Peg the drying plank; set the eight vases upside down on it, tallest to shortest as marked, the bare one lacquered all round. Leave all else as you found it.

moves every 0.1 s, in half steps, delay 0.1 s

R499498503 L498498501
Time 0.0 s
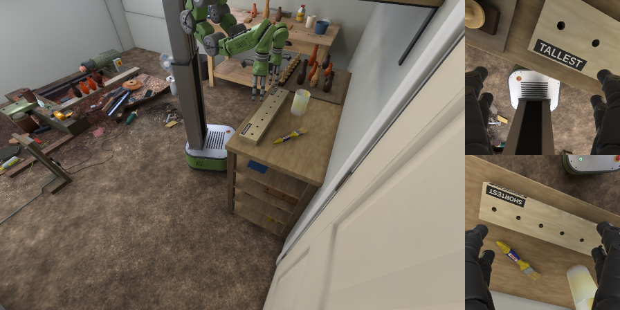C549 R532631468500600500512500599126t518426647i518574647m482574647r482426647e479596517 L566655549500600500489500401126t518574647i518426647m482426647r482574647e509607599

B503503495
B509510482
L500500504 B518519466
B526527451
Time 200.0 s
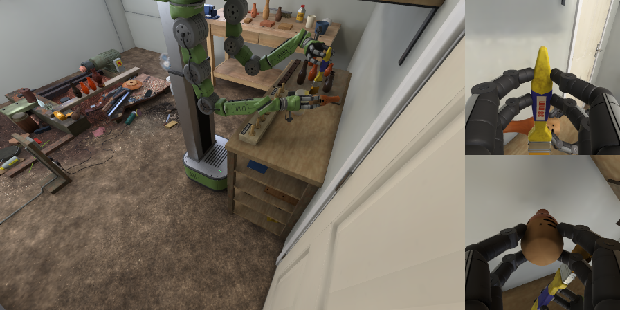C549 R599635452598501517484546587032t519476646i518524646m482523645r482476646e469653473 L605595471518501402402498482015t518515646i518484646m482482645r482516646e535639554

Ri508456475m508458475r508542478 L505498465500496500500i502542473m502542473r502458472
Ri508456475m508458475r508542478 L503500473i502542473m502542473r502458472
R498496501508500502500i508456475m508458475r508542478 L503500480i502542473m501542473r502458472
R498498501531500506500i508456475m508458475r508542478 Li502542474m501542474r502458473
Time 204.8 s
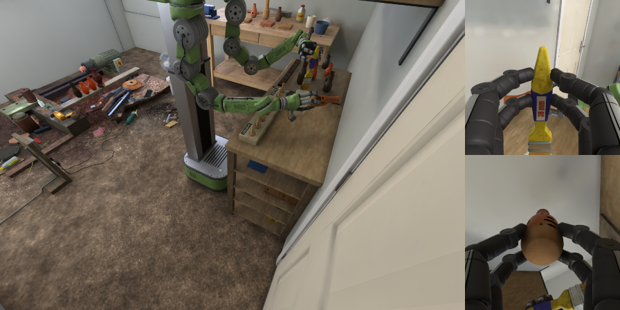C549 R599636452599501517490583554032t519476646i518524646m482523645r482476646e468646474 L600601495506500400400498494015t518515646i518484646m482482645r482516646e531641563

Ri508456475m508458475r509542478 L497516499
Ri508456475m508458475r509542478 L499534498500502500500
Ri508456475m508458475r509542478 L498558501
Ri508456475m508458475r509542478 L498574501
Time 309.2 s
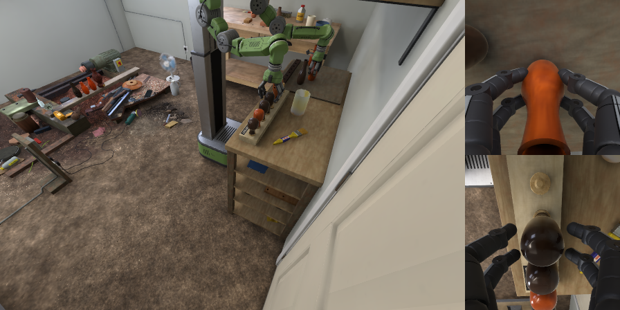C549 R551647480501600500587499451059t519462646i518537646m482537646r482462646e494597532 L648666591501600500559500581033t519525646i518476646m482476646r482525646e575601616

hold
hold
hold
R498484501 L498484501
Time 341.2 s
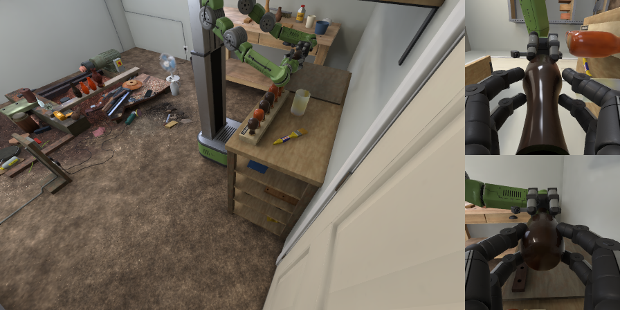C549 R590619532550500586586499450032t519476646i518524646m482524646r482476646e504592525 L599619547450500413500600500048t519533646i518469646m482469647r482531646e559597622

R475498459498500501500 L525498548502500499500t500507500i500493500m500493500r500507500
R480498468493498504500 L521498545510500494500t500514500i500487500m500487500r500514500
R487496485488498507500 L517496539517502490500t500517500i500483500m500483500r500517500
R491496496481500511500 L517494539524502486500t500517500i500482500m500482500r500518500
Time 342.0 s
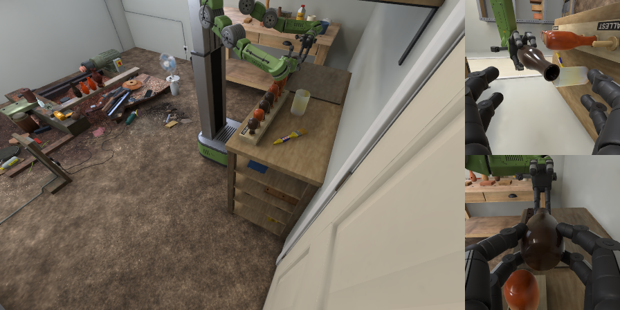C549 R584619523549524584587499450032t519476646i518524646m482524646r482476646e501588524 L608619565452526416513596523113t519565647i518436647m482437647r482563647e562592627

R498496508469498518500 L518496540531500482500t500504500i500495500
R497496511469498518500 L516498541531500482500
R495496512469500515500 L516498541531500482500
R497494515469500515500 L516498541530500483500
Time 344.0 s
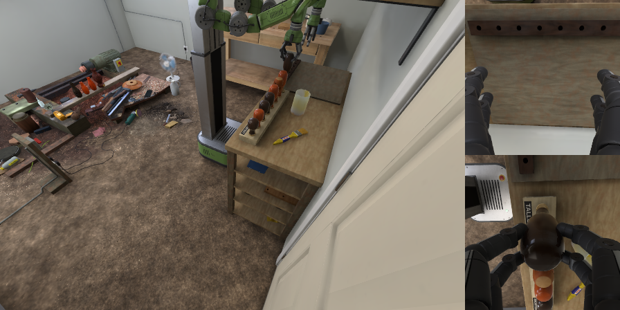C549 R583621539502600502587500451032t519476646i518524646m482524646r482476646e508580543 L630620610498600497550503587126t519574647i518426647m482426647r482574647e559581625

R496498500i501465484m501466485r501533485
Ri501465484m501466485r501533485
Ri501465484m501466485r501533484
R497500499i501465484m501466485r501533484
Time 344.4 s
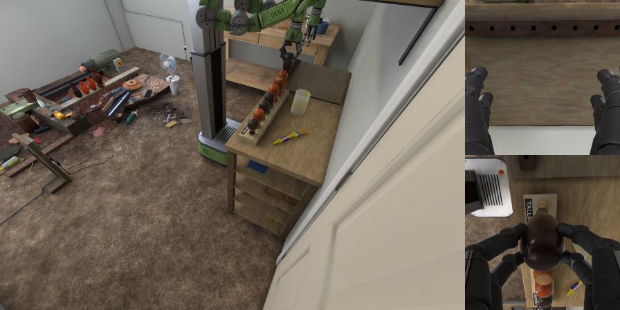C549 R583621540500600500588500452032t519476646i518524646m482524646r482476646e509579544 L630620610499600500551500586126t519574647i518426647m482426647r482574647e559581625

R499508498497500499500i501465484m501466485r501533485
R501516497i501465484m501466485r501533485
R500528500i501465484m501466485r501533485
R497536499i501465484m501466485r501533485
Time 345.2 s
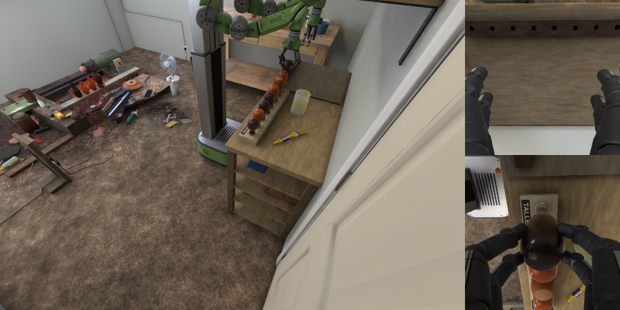C549 R584631539500600498588499452032t519476646i518524646m482524646r482476646e508585544 L630620610499600500551500586126t519574647i518426647m482426647r482574647e559581625

R497518499t500506499i500490498m500491498r500509498
R498514501t500499500i500501500m500501500r500499500
Rt500499500r500499500
Rt500499500i500501500m500501500r500499500
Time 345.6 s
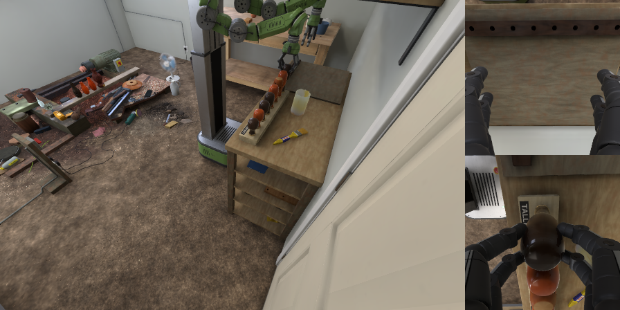C549 R584636539500600499588499452035t519474646i518526647m482526646r482475646e507588544 L630620610499600500551500586126t519574647i518426647m482426647r482574647e559581625

Rt500498500i500501500m500501500r500499500
Rt500494500i500506500m500505500r500495500
Rt499490500i500510500m500510500r500490500
Rt499493500i500508500m500508500r500492500
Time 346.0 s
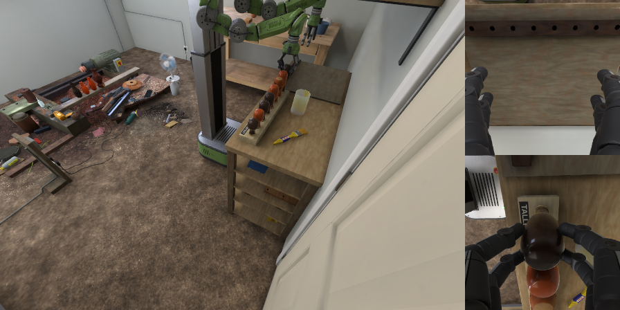C549 R584637540500600499588499452041t519471647i518528647m482528646r482472646e507588544 L630620610499600500551500586126t519574647i518426647m482426647r482574647e559581625

Rt500497500i500504500
R497498499m500501500r500499500
R496484500
R496468500
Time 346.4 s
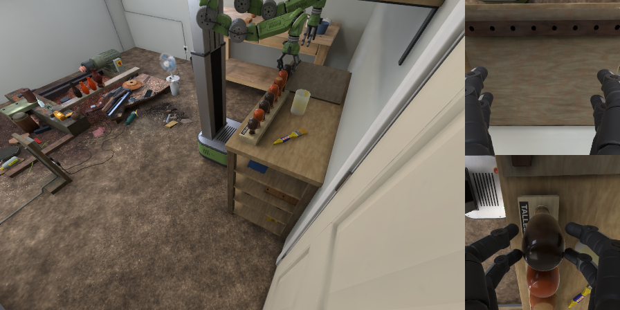C549 R584636540500600499588499452055t519464647i518535647m482535646r482465646e507588544 L630620610499600500551500586126t519574647i518426647m482426647r482574647e559581625

R497452499
R496440498t500497500i500503500m500503500r500497500
R498432485t500492500i500509500m500509500r500491500e515470494
R501432469t500486500i500514500m500514500r500486500
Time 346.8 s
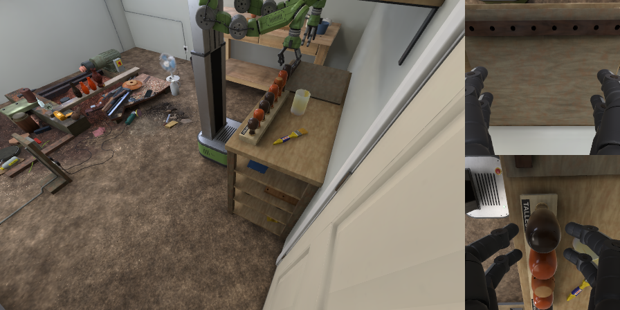C549 R583627539501600499588499452056t519464647i518536647m482536646r482464646e508583544 L630620610499600500551500586126t519574647i518426647m482426647r482574647e559581625

R505436456t500484500i500517500m500517500r500483500
R505442451t500483500i500518500m500518500r500482500e524468482
R504454459t500483500i500518500m500518500r500482500
R502470471t500482500i500518500m500518500r500482500
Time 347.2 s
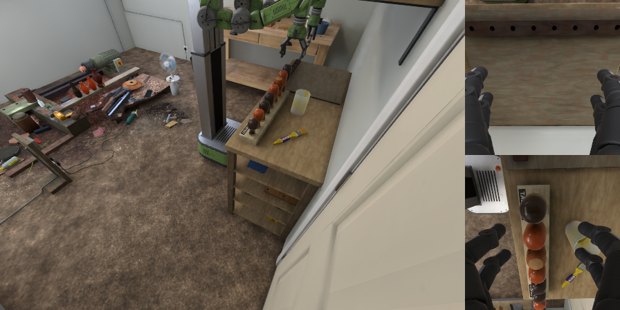C549 R584613531501600499588499452092t519446647i518554647m482554647r482446647e512576541 L630620610499600500551500586126t519574647i518426647m482426647r482574647e559581625

R498484488t499487500i500514499m500514500r500486500
R495494496
Rt500497500
hold
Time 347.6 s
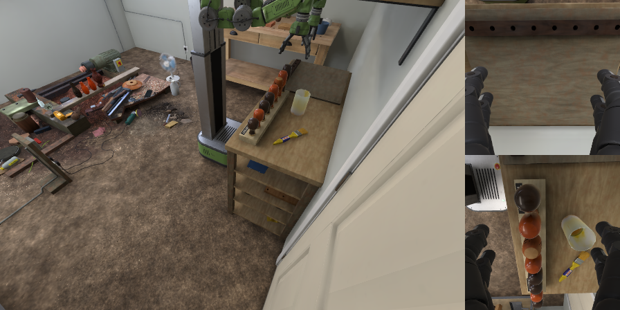C549 R585609527500600499588499452126t518427647i518573647m482574647r482426647e513573540 L630620610499600500551500586126t519574647i518426647m482426647r482574647e559581625

hold
hold
B503496500
B510486500
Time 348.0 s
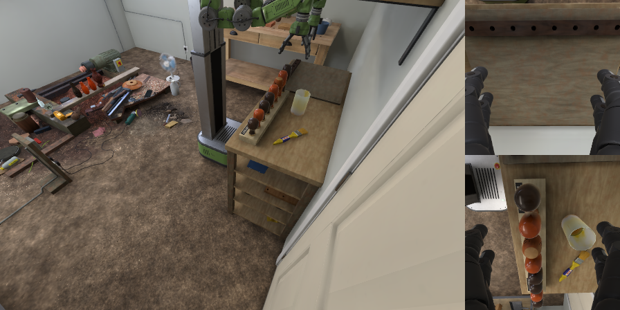C549 R585609527500600499588499452126t519426647i518574646m482574647r482426647e513573540 L630620610499600500551500586126t519574647i518426647m482426647r482574647e559581625

B519475500
B524468500
B523469500
L500500491 B516478500
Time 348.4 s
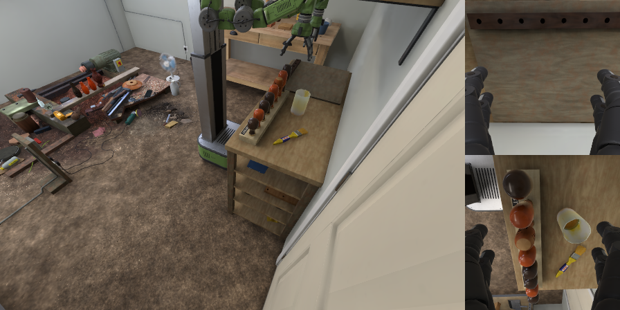C549 R586608517501600498588499452126t519426647i518574646m482574647r482426647e515573528 L632620600499600499551501586126t519574647i518426647m482426647r482574647e560581614

R498498508
hold
hold
hold
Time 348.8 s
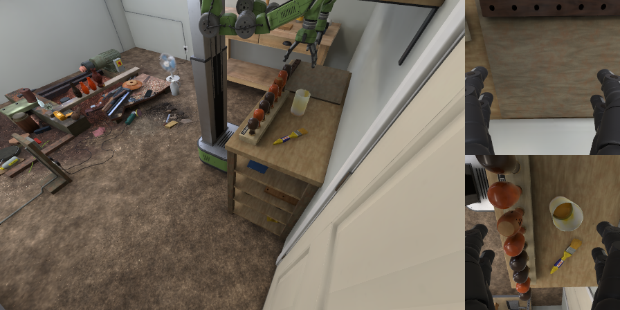C549 R587610506500600500588499452126t519426647i518574646m482574647r482426647e515573521 L633620590499600501551500586126t519574647i518426647m482426647r482574647e560581607

hold
hold
hold
hold
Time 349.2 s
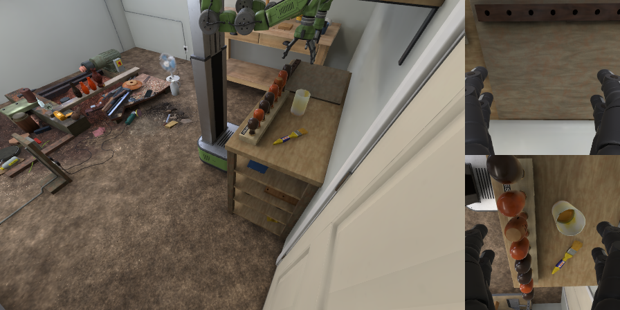C549 R587609510500600498588499452126t519426647i518574646m482574647r482426647e515573522 L633621593499600500551501586126t519574647i518426647m482426647r482574647e561581607

hold
hold
R494500501500494500500t500504500i500496500m500496500r500504500 L497498506
R496508489500488500500t500510500i500490500m500491500r500509500
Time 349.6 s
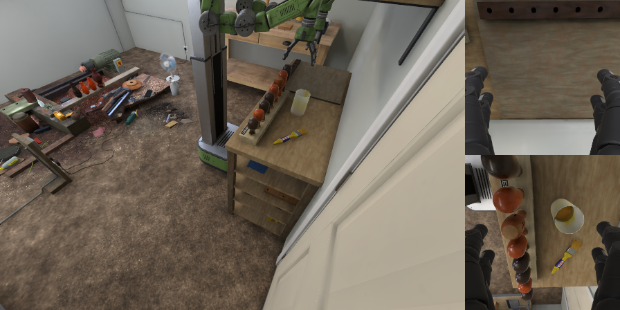C549 R587609509500600499588499452126t519426647i518574646m482574647r482426647e515573522 L633620592499600500551500586126t519574647i518426647m482426647r482574647e561581607

R495516475500482500500t500511500i500488500m500489500r500511500
R490522466500474500500t500510499i500489499m500490499r500510499
R487526461500468500500t500507500i500489500m500490500r500510500
R486526462500464500500t500506500i500488500m500489500r500511500
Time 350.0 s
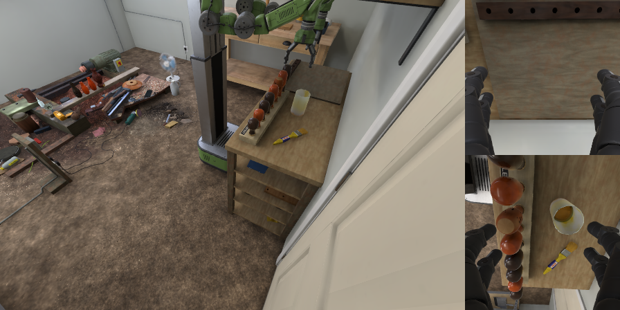C549 R586612505500600499594499465107t519438647i518561647m482562647r482438647e515576520 L633621592499600500551500586126t519574647i518426647m482426647r482574647e561581607

R485526465500464500500t500506500i500487500m500488500r500511500e495520487
R485526465500464500500t500506500i500488500m500489500r500511500e491510489
R487526464500464500500t500507500i500488500m500489500r500511500e491510489
R487528461500464500500t500508500i500488500m500488500r500511500e494510490
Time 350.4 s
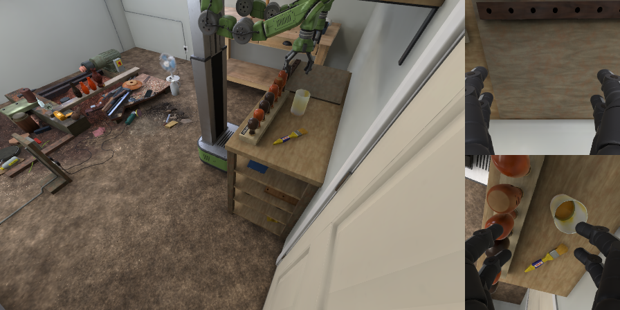C549 R584618496500600499600499492084t519446647i518546646m482548647r482451647e513581518 L633620592499600500551500586126t519574647i518426647m482426647r482574647e561581607

R489528460500462500500t500509500i500488500m500488500r500511500e492508491
R487526461499462498500t500509500i500495500m500489500r500511500e492512491
R486528462499464498500t500509500i500495500m500495500r500505500
R486528462500464500500t500510500m500496500r500505500
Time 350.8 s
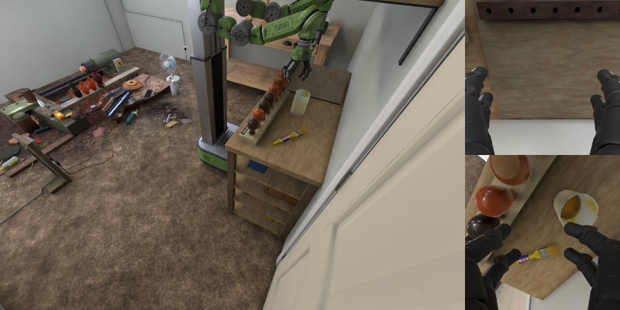C549 R582625488501600500598499520061t519456647i518533647m482535647r482464647e512583515 L633621592499600500551500586126t519574647i518426647m482426647r482574647e561582607

R488526463498462501500t500502499i500496499m500496499r500505499
R488526463497462499500t500509498i500484496m500483496r500518496
R487526461499464498500t500504500i500500501m500499500r500501500
R487526461500464500500t500508499i500493499m500493498r500507498
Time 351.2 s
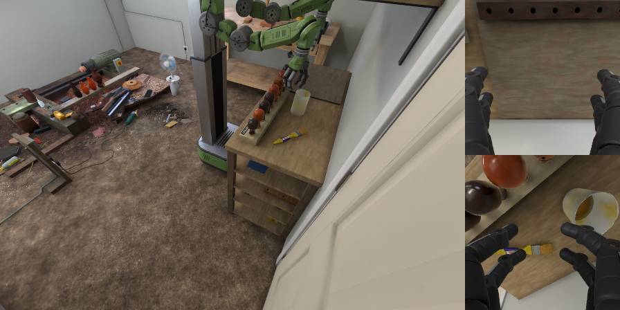C549 R579631479501600499588500547047t519465646i518527645m482527646r482473646e511588513 L633620592499600500551500586126t519574647i518426647m482426647r482574647e561582607

R486528462500464500500t500501501i500508502m500508502r500492502
R487528464500464500500m500506501r500494501
R487526464500462500500
R488526463497462499500
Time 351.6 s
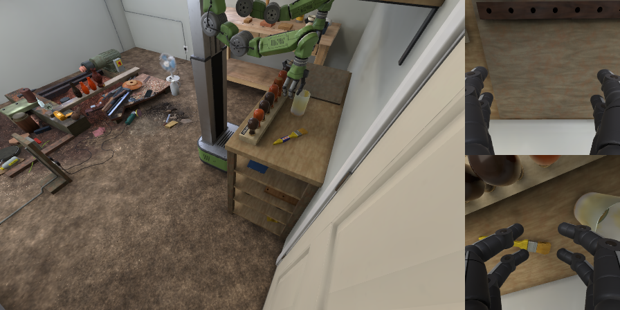C549 R577638471501600501573499569043t519470646i518528646m482528646r482472646e512593509 L633620592499600500551500586126t519574647i518426647m482426647r482574647e561582607

R487526461497464499500i500501500
R486528462500464500500
R487528464500464500500
R488526463499464498500
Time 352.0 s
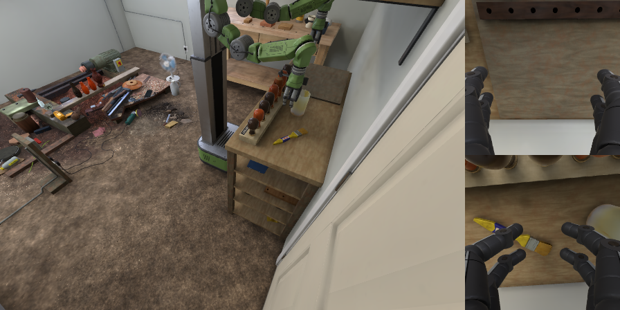C549 R574644462501600501550499586046t519469647i518531647m482531646r482469647e512596506 L633620592499600500551500586126t519574647i518426647m482426647r482574647e561582607

R488526463499462498500
R486526462498462501500
R487526464498464501500
R488526463499464498500
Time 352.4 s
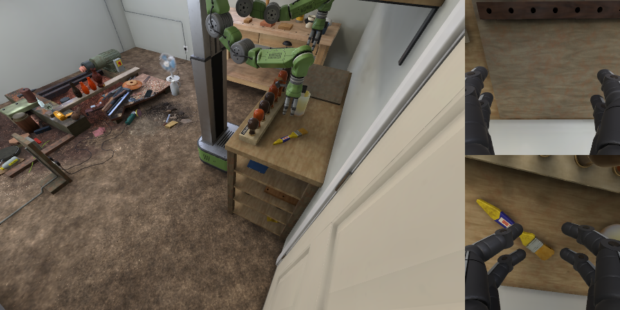C549 R572650454500600501524499597046t519469647i518531647m482531646r482469647e513598502 L633620592499600500551500586126t519574647i518426647m482426647r482574647e561582607

R488528463499462498500
R486526462498464501500
R487526464498464501500
R488526463499464498500
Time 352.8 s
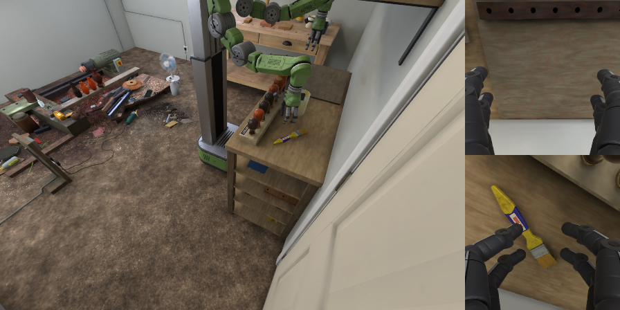C549 R569656445500600501496499600046t519469647i518531647m482531646r482469647e513600498 L633620592499600500551500586126t519574647i518426647m482426647r482574647e561582607

R488526463499462498500
R487526464498464501500
R488524467498466501500
R489520472499470498500
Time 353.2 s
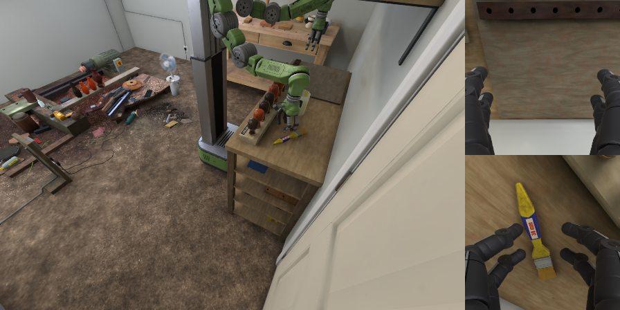C549 R567663437500600501469499595046t519469647i518531647m482531646r482469647e514599493 L633620592499600500551500586126t519574647i518426647m482426647r482574647e561582607

R491514480499478498500
R495508487500486500500
R497504495
hold
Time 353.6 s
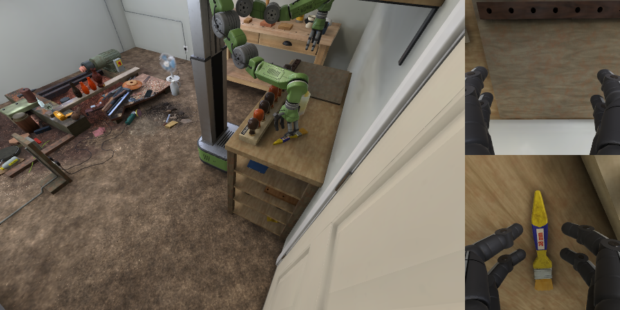C549 R566666432500600501453499588046t519469647i518531647m482531646r482469647e515598489 L633620592499600500551500586126t519574647i518426647m482426647r482574647e561582607

hold
hold
R497510499497500499500
R498522497
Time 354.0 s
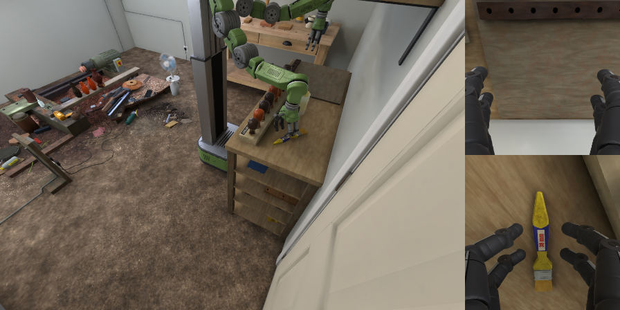C549 R566667432500600501452499588046t519469647i518531647m482531646r482469647e515599489 L633620592499600500551500586126t519574647i518426647m482426647r482574647e561582607

R496532498497498499500
R498536497
R497536499
R498530501t500503500i500497500m500497500r500503500
